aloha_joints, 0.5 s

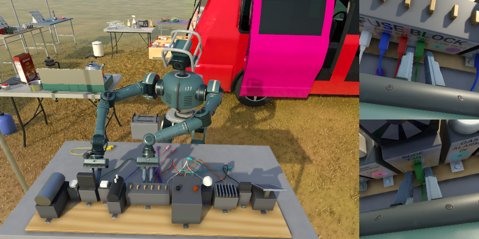R joints 92 34 -115 59 -87 30 17, 722 -268 54, 64 15 -75, 22 -97 -1, 20. L joints 89 -3 -108 59 -125 68 89, 651 -16 64, 64 16 -75, 24 -97 0, 20. Torso joints 312. Base. Camera 1349 313 894, -83 -20 -52, -25 97 2
[1.561, -0.048, -1.884, 1.037, -2.177, 1.194, 1.556, 0.18, 1.601, 0.599, -2.007, 1.031, -1.525, 0.517, 0.299, 0.18, 0.312, 0.000, 0.000, 0.000]

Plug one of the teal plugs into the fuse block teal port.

[1.668, 0.252, -1.882, 1.551, -2.220, 1.127, 1.494, 0.38, 1.693, 0.671, -2.049, 1.190, -1.615, 0.551, 0.427, 0.38, 0.312, 0.000, 0.000, 0.000]
